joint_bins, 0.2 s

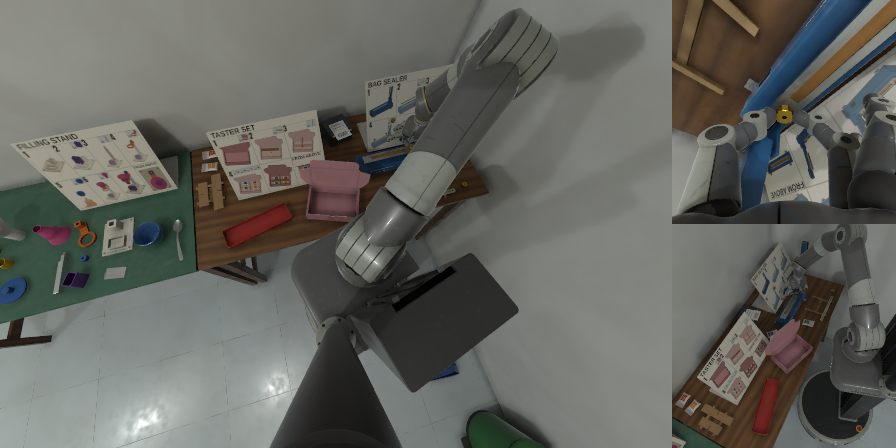R joints 72 52 23 97 -53 33 -51, 407 -520 105, 7 -19 -98, 93 37 0, 20, tips 0 -22 175, 30 106 171, 0 21 178, -30 106 171. Torso joints 890. Camera -13 126 913, 31 -18 -93, -51 -86 0

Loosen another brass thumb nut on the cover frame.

129 126 128 130 128 125 127 8 128 128 128 128 126 129 128 128 128 128 124 129 128
